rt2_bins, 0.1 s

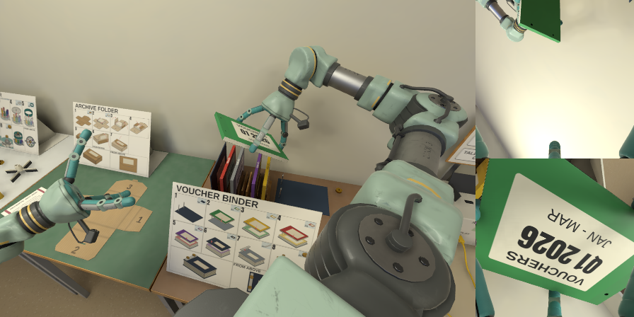R 379 -497 354, 25 44 -86, 54 67 51, 142, tips 0 -86 143, 80 46 140, -80 45 141. L 516 -156 376, -13 -99 9, 36 -13 -92, 142, tips 0 109 127, 95 -55 129, -95 -55 129. Base. Head -49 40. Camera 82 -67 724, 50 -57 -65, -75 -66 0

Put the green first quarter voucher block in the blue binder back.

0 120 113 112 122 134 121 0 128 128 128 128 128 128 128 128 128 129 129 128 129 125 130 0 128 128 128 128 128 128 128 128 128 128 128 128 128 128
